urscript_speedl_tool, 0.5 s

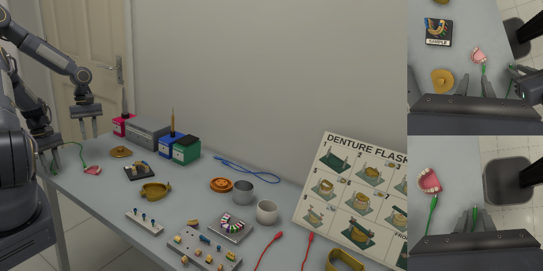R -521 621 999, 24 95 -19, -63 0 -78, 31. L -408 529 1093, 14 95 -26, -89 0 -46, 28. Base. Camera 647, 2 42 91, 100 -5 0

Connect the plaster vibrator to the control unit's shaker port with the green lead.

speedl(in_tool([-0.008, 0.001, 0.025, 0.00, -0.01, 0.00]), a=5) # right
rq_move(183) # right
speedl(in_tool([0.000, 0.000, 0.000, 0.00, 0.00, 0.00]), a=5) # left
rq_move(190) # left
set_base([0.000, 0.000, 0.000])
